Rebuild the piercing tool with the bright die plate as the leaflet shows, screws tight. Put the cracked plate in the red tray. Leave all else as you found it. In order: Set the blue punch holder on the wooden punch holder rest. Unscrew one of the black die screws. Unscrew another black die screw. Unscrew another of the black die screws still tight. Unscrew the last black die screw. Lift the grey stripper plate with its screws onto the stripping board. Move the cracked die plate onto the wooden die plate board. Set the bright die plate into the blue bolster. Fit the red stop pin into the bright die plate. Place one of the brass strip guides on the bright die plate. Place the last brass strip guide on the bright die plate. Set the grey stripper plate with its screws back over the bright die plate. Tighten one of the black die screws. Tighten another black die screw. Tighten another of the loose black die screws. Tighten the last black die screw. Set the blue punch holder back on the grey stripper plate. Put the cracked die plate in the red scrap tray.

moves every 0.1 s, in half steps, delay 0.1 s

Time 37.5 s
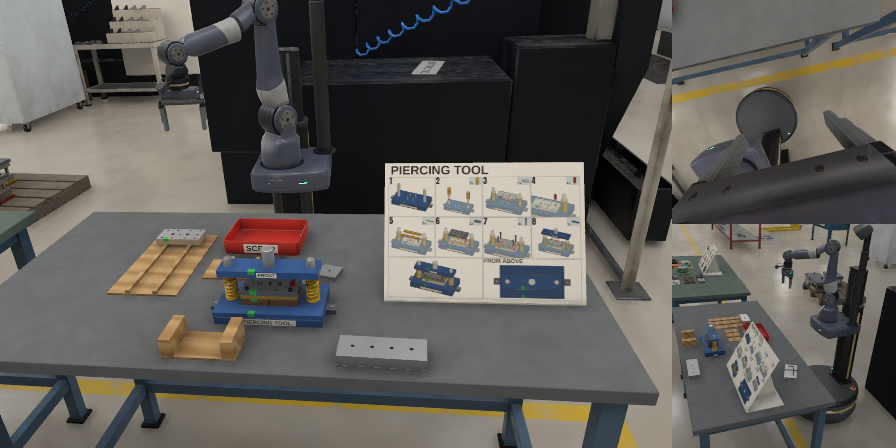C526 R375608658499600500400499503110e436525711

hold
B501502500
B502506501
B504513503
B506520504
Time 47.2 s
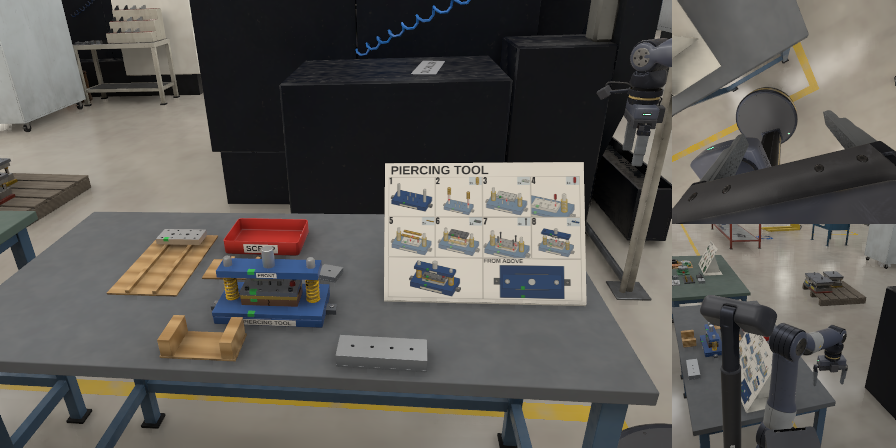C526 R675608546500600500533500595110e706525472

B493559460
B493564457
B492567456
B492569455
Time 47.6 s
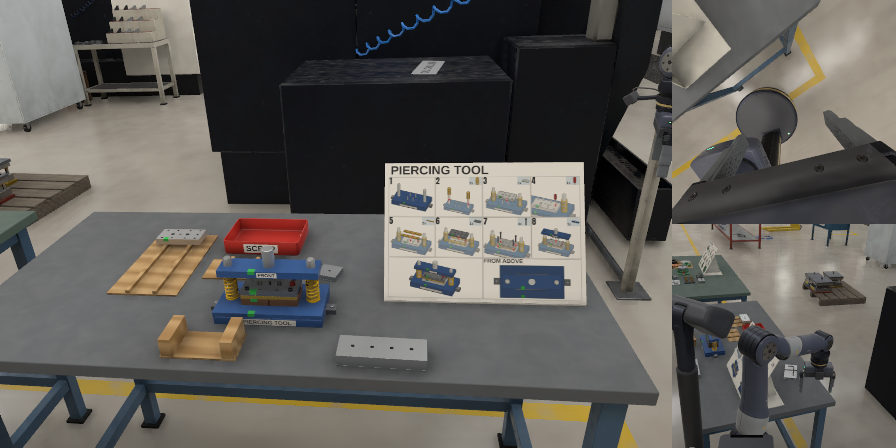C526 R679608525500600500544500590110e702525448

B492571453
B492571453
B492571452
B492571452
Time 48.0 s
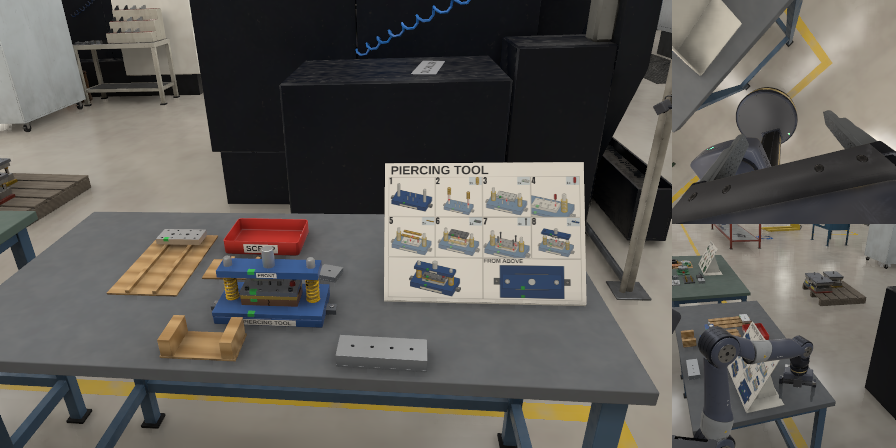C526 R682608501500600501557500582110e693525421

B491571453
B491570455
B492567456
B493565457
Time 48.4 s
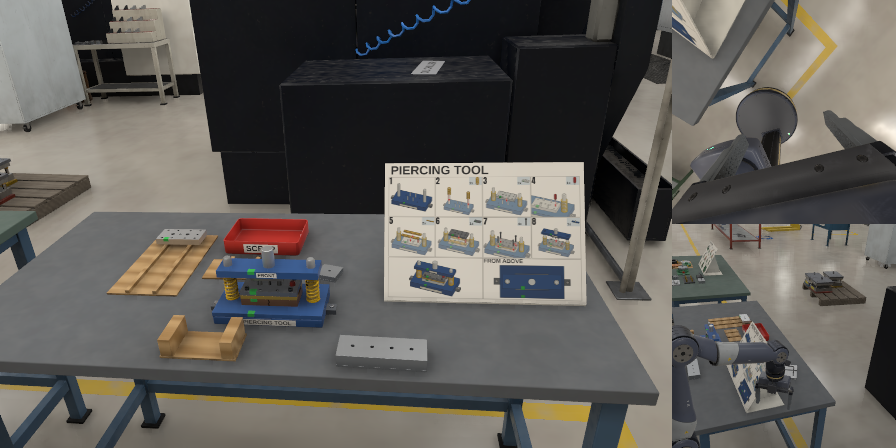C526 R681608476500600501567499574110e680525396

B493560460
B493556462
B493552465
B494547469
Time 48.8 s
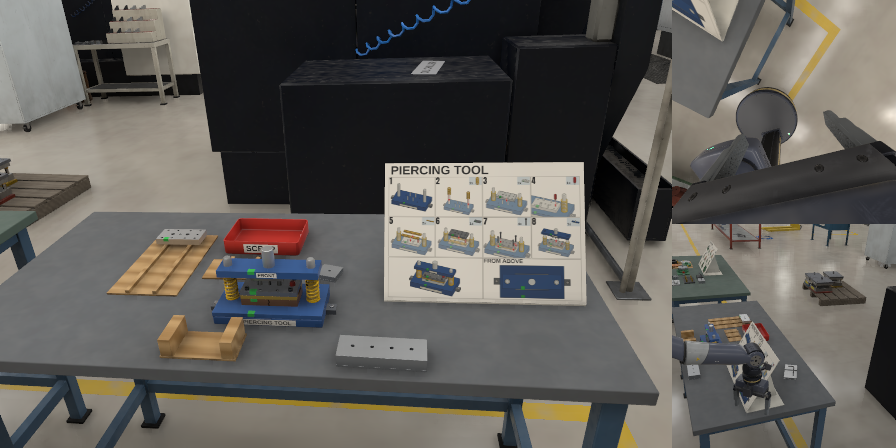C526 R677608457500600501576499565110e667525377

B495541473
B495535477
B496529481
B497522485
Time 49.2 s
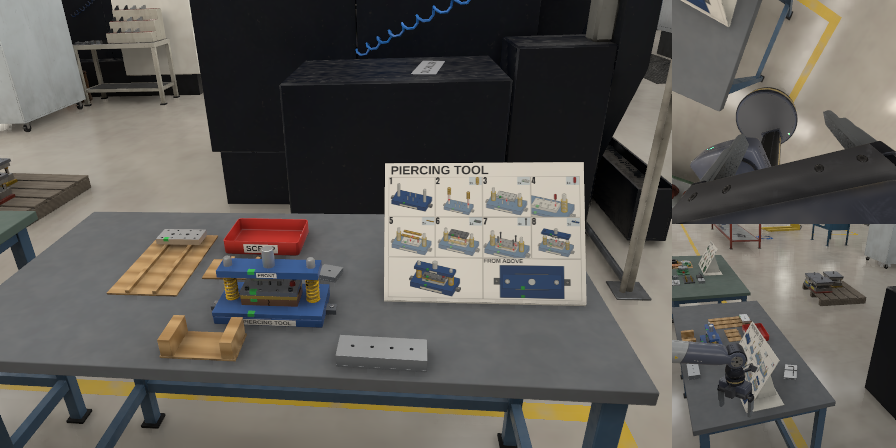C526 R673608445500600501580499560110e658525366

B498515489
B499509494
hold
hold
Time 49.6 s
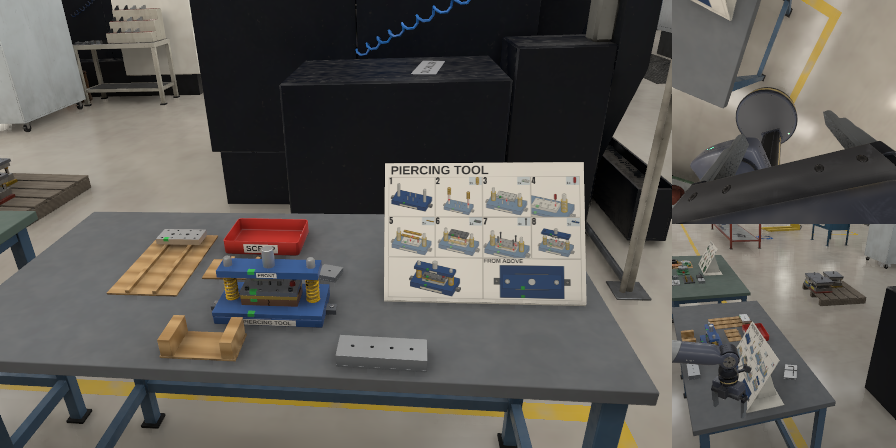C526 R672608441500600501581499558110e655525363

hold
hold
hold
B500501500
B501503499
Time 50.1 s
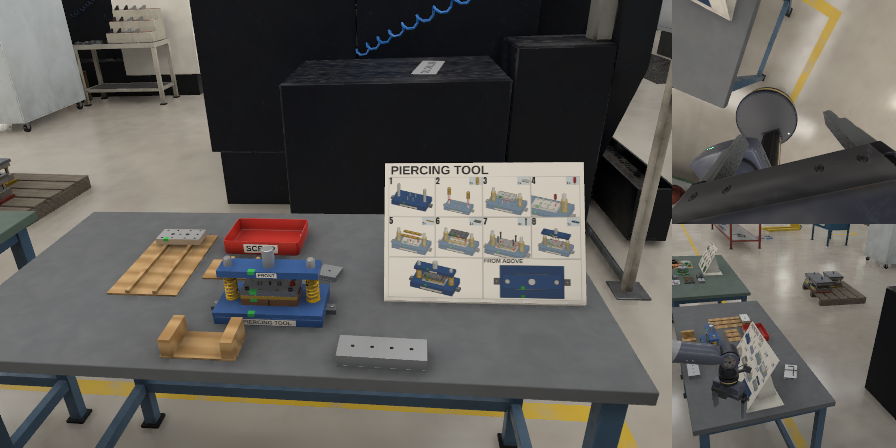C526 R672608442500600500581500558110e655525363

B503507497
B506512495
B507516493
B509520491
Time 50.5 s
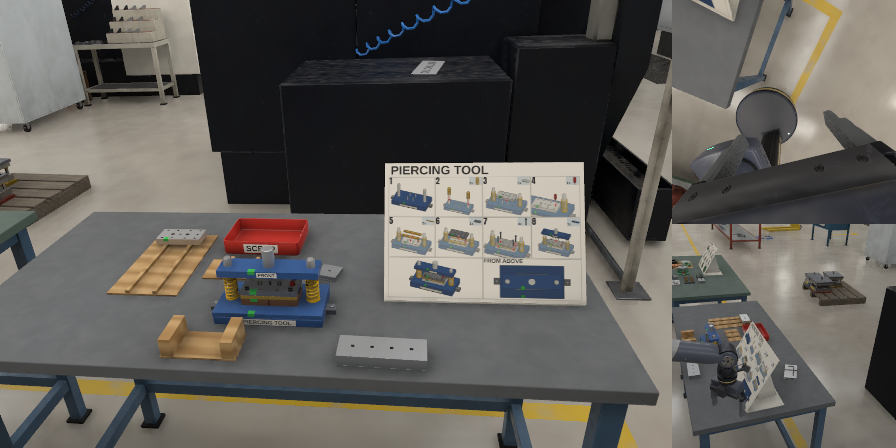C526 R669608440500600500582500557110e650525362

B511523490
B513527488
B514531486
B515535485
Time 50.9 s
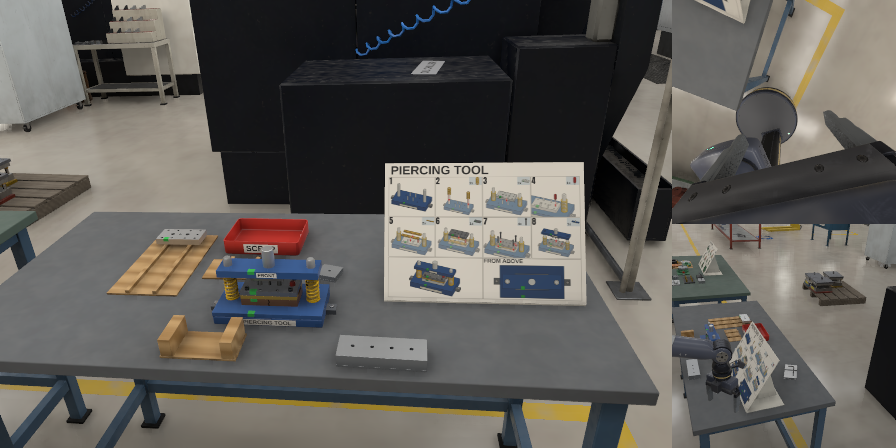C526 R660608438500600500584500554110e639525360

B517538483
B519542482
B521545481
B522548479
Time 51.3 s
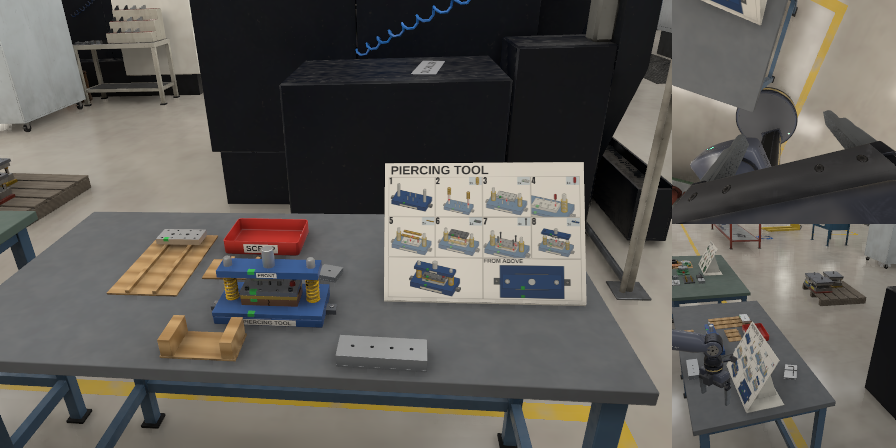C526 R645608434500600500587500549110e620525358

B524550477
B525554476
B526557475
B527559474
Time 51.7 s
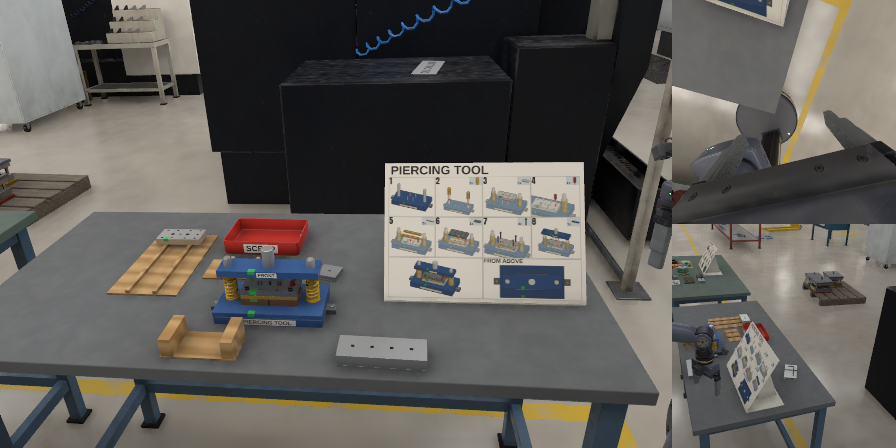C526 R627608431500600500590500543110e597525356

B529560474
B529562473
B530563472
B531565471
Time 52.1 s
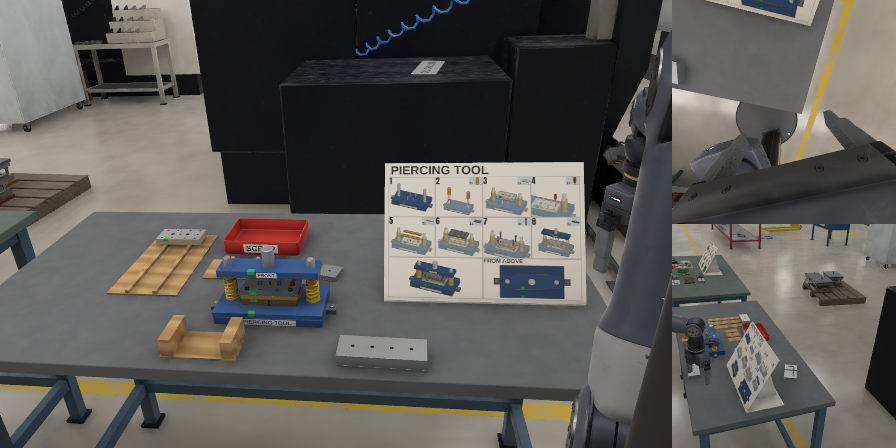C526 R605608428500600500593500536110e569525357

B531567471
B532568470
B532567470
B532568470
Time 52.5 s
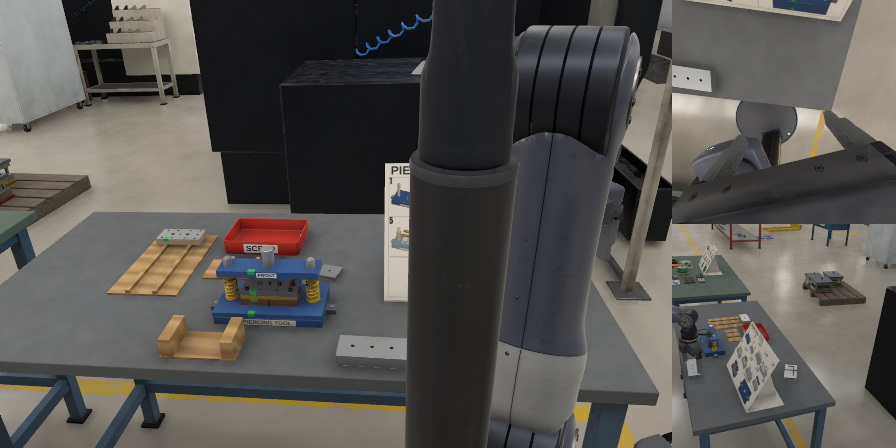C526 R581608428500600500596499527110e539525360

B532569470
B532569470
B532567470
B532567471
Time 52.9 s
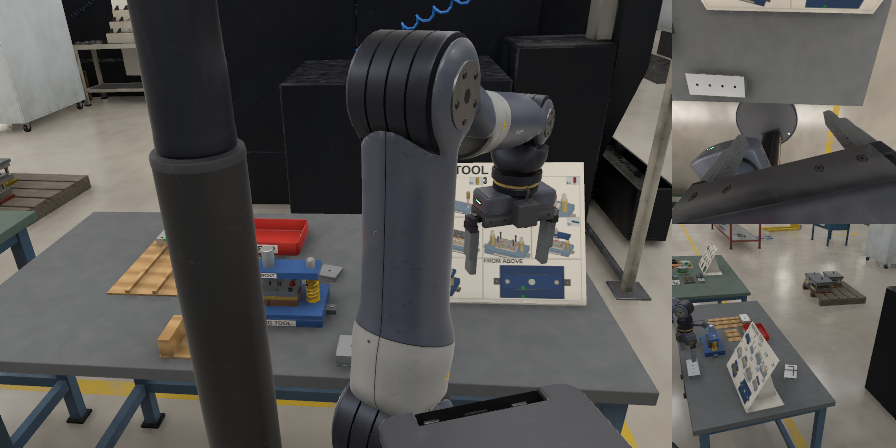C526 R560608429501600500598499519110e515525364

B532567471
B531565471
B530564471
B529563472
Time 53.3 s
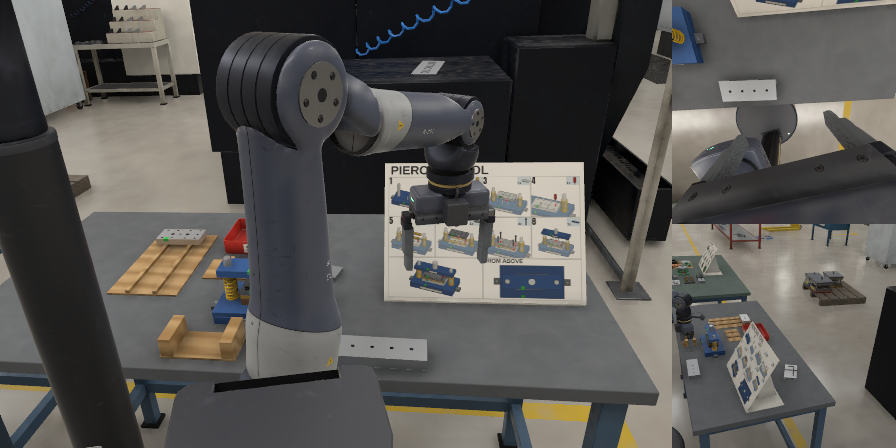C526 R534608433501600500600499509110e480525374

B529562473
B528560474
B527557475
B526555476
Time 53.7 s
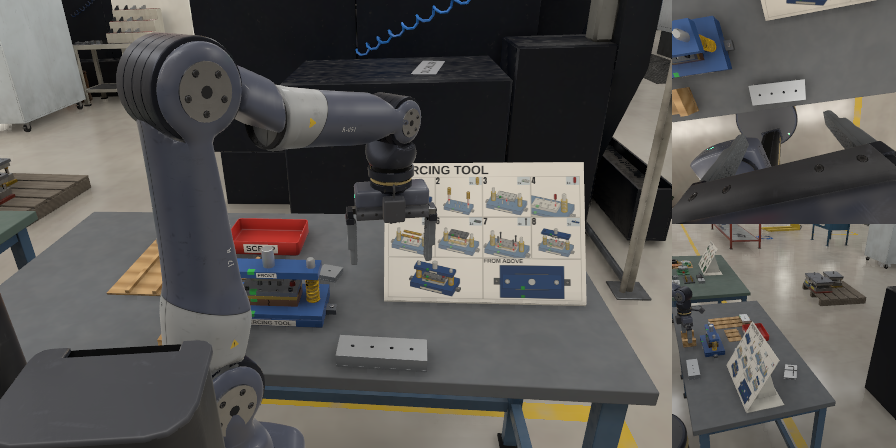C526 R513608438501600500600499501110e454525384

B524552477
B523550478
B521547480
B520543481
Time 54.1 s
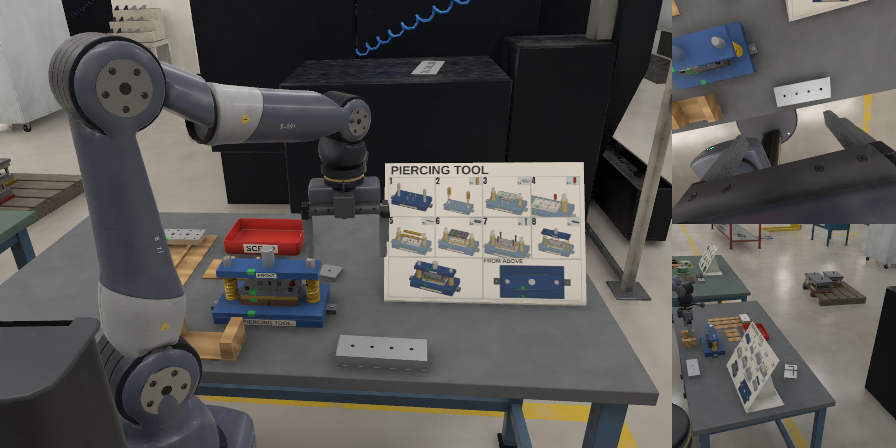C526 R496608444501600500600499495110e434525393

B518539483
B517537484
B515534485
B513529487
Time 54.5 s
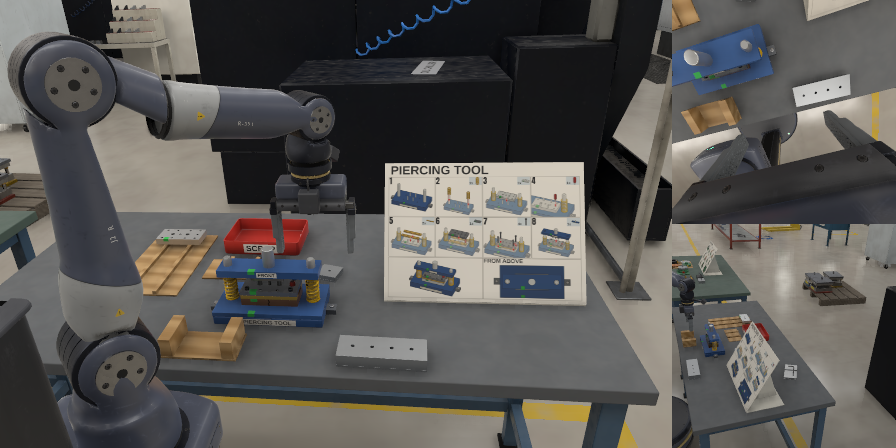C526 R483608449501600500599499490110e419525401

B511525489
B510521491
B508518492
B506514494
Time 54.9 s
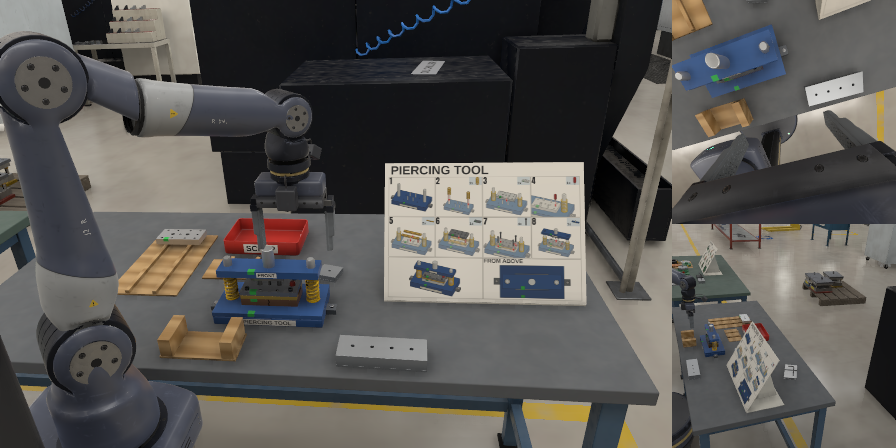C526 R476608452501600500599499487110e410525406

B504510496
B503505498
hold
hold
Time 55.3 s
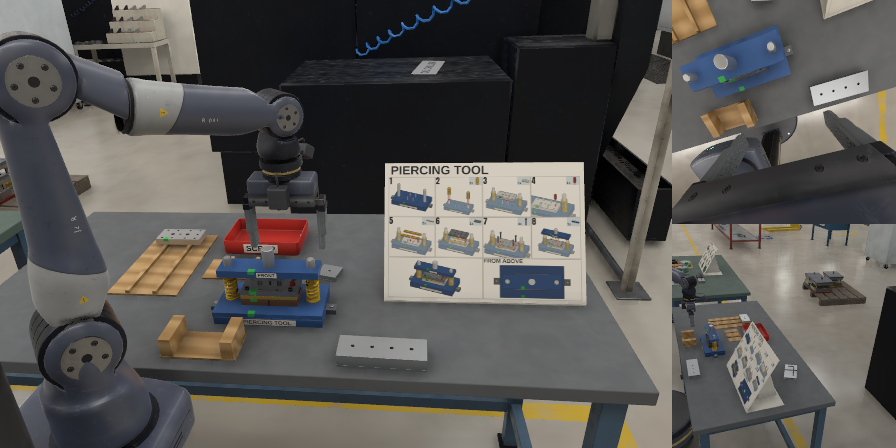C526 R474608453501600500599499486110e408525408

hold
hold
R497486506500492500500
R494476513500482500500
R488486525500466500500
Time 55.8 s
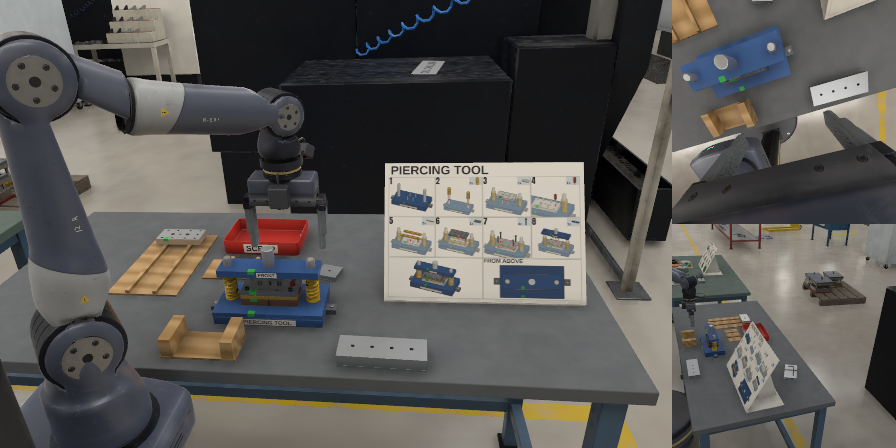C526 R474607454501600500600499490110e408525408

R485506534500452500500
R482520538500446500500
R482526540500444500500
R482526540500446500500
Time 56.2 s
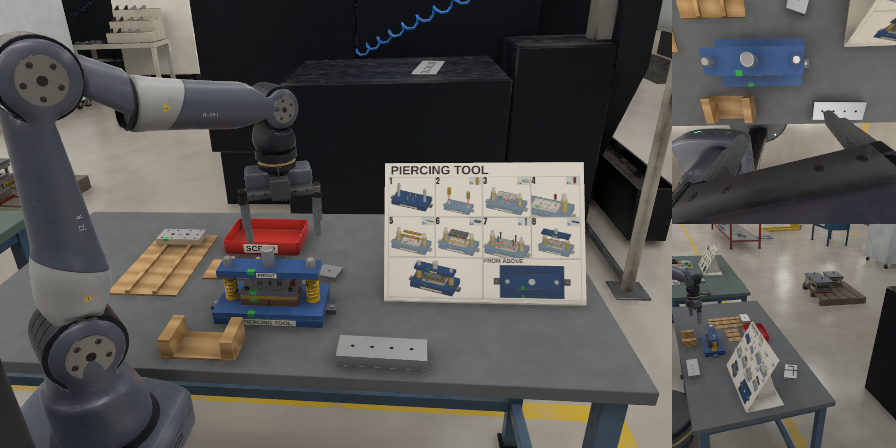C526 R471608461501600500597499526110e409525410

R482526542502444502500
R482526540502444502500
R482526540500444500500
R482526540500444500500
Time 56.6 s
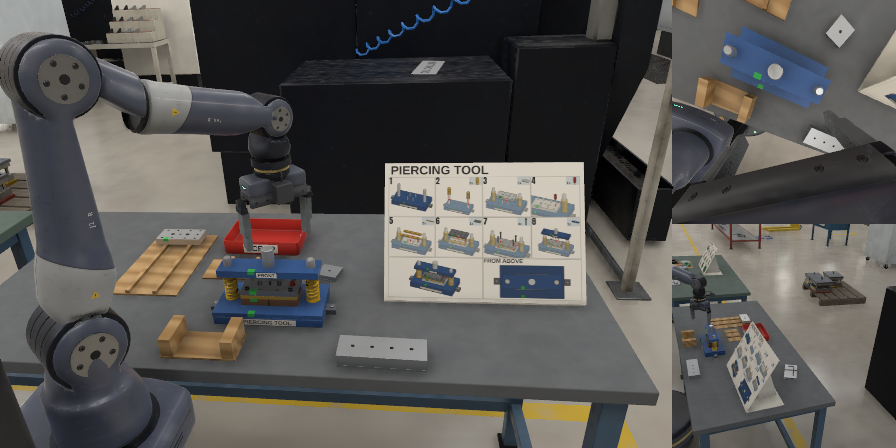C526 R467614470500600500577500563110e413526415

R482526540502444500500
R482526540502446500500
R482526540500446500500
R482530540500446500500
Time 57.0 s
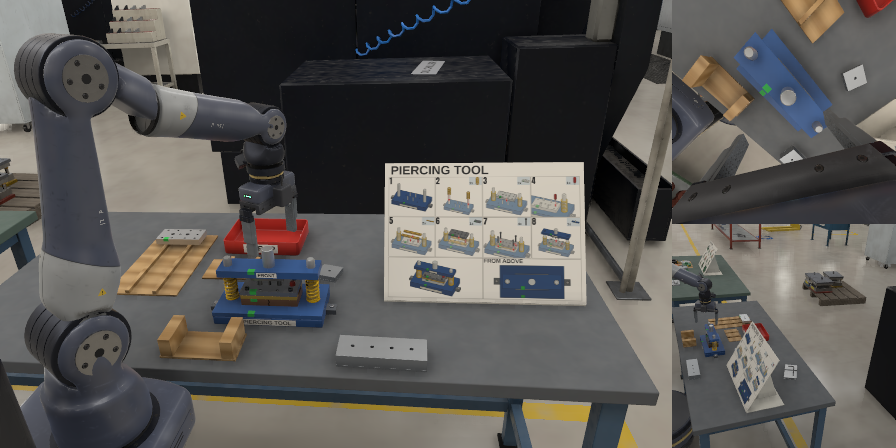C526 R463620479500600500545500589110e415527421

R483534536502448500470
R486538524502464500500
R492538513500480500500
R497522506500492500500
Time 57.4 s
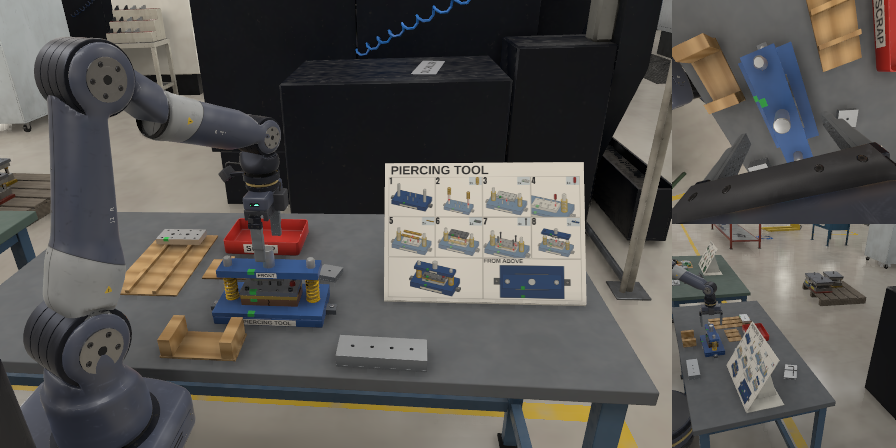C526 R460628486500600500514500599094e418529426

hold
hold
hold
R500500498
hold
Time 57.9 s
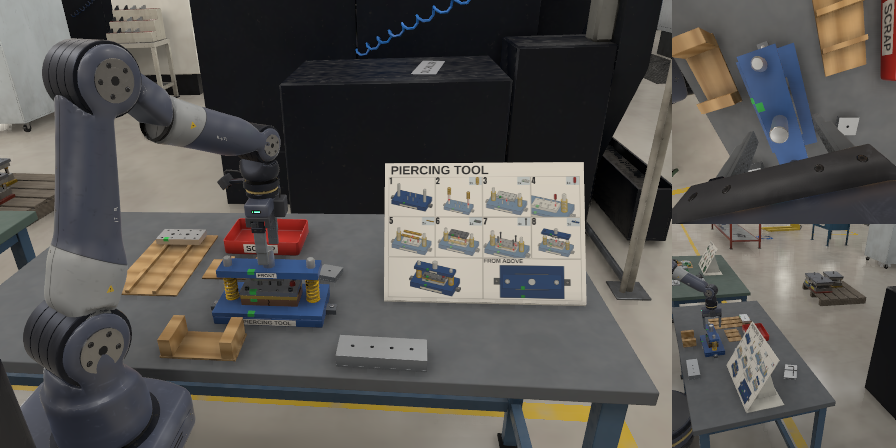C526 R460630486500600500512500599080e418529427

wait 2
R499520496
R499540492
R499554492
R499554494
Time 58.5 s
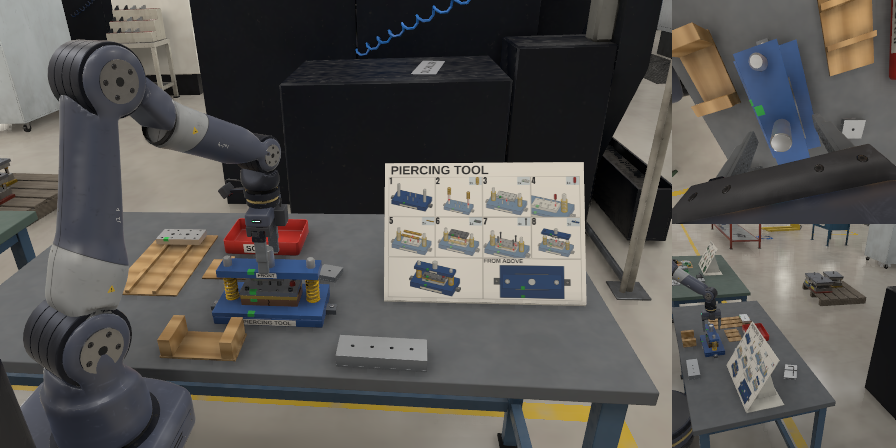C526 R460637485500600500512500599080e420530429

R499546496
R500534498
R500516498
hold
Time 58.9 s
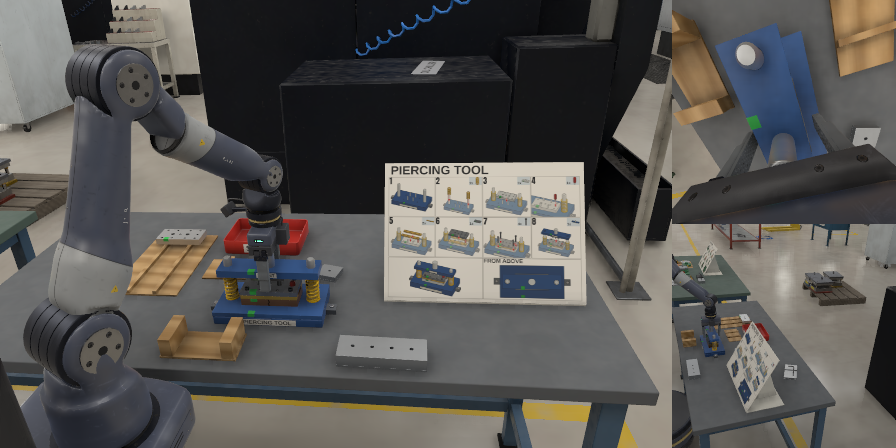C526 R460645485500600500512500599080e422532433

hold
R500500500502498500460
R500500500502498500460
R500500500500500500460
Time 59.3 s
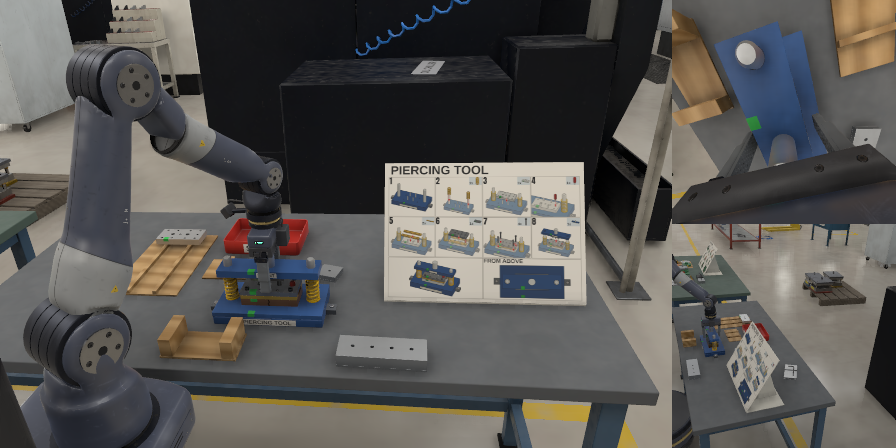C526 R460645485500600501511499599072e422532432

R500500498500502500460
R500500498500500500460
R500498500500500500460
R500498500500500500490
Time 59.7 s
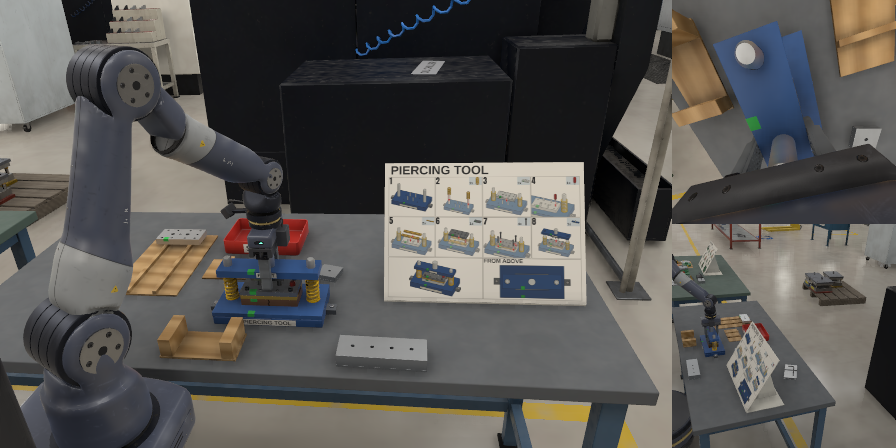C526 R460645485500600500512500599054e422532433

R500498500500500500490
R500498500500500500490
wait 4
R500486500
R500472500
R500460500
R500454498
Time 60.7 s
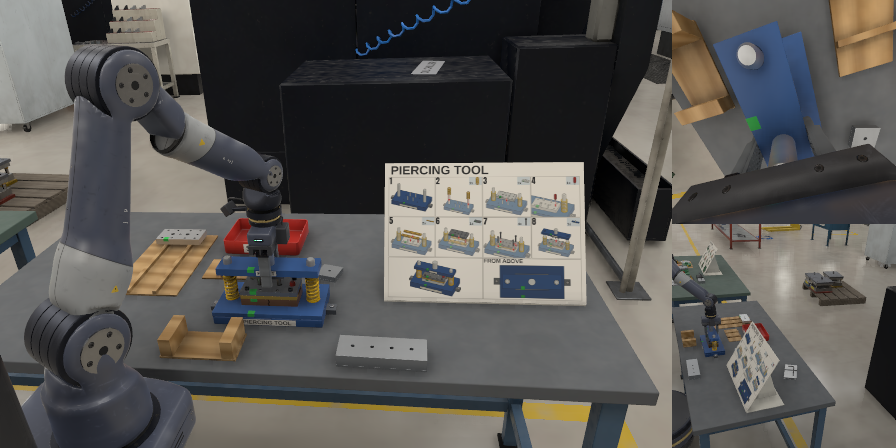C526 R460642485500600500512500599054e421531431

R502454498
R500446498
R493446493
R482452483
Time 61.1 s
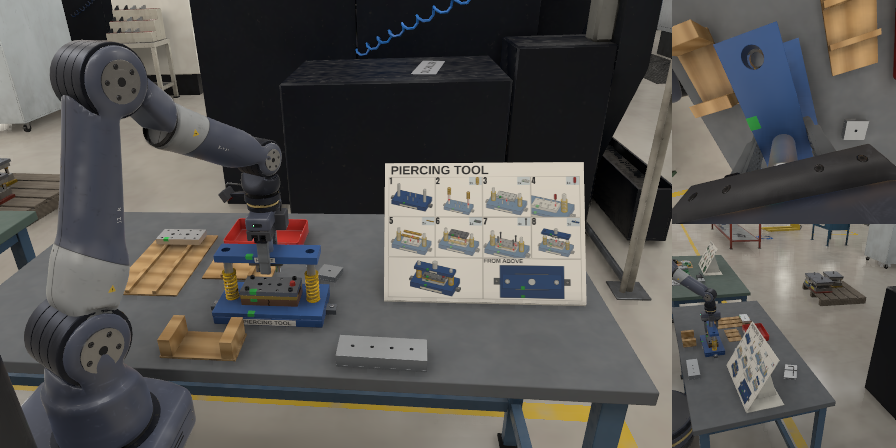C526 R459633484500600500512500599054e418529427

R463480464
R445502447
R435518436
R433520435500500500500
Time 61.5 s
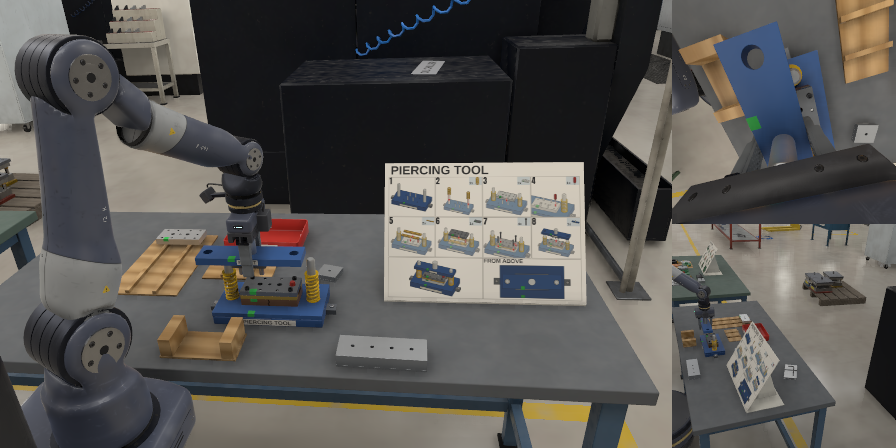C526 R449635475500600501512499599054e411526418

R431522433
R431524433
R435526436
R440528443
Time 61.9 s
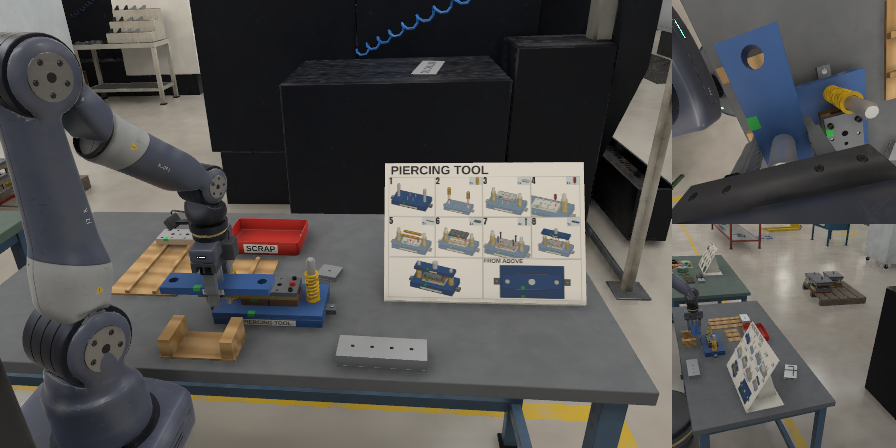C526 R434643461501600500512499599054e404525408

R461528462
R481526481498500500500
R495510495
hold
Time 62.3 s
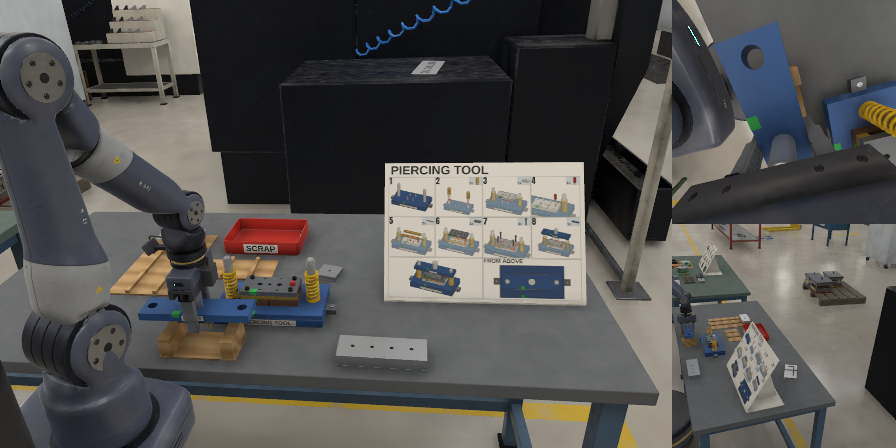C526 R428650456501600500512500599054e405525409

hold
hold
R502506500502500502500
R502520500504500503500
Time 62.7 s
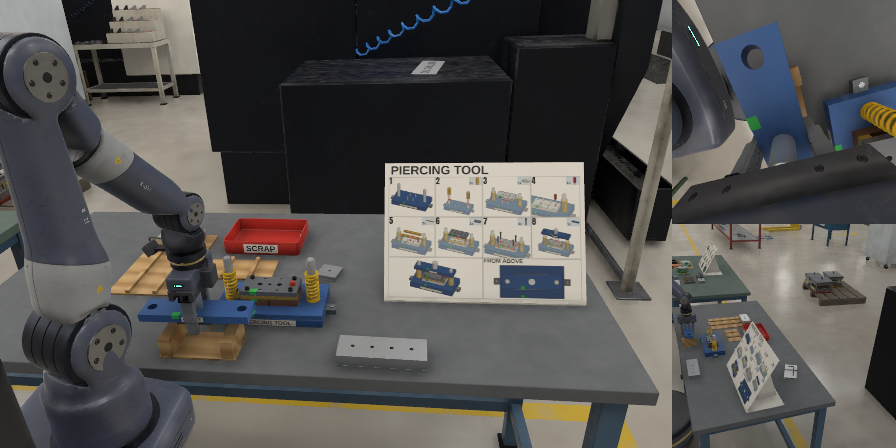C526 R428651456500600500512500599054e405525410

R500524498
R498516498
R500510500
R500514500500500500516
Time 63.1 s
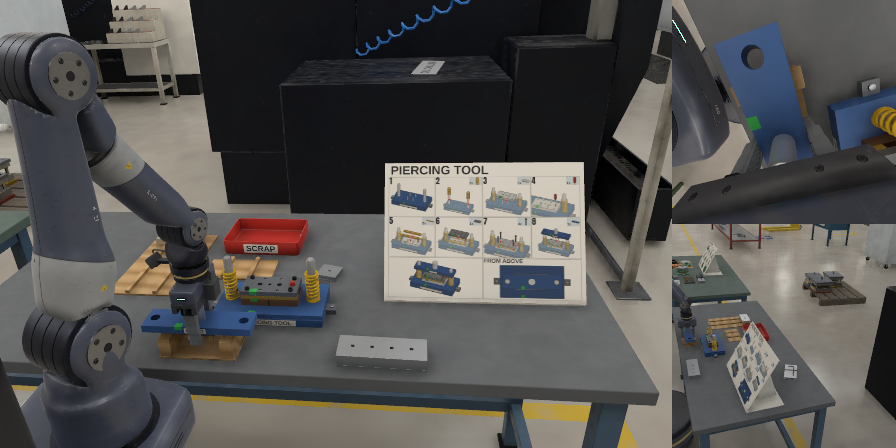C526 R428657456500600501512499599054e409526417

R500506498
hold
hold
hold
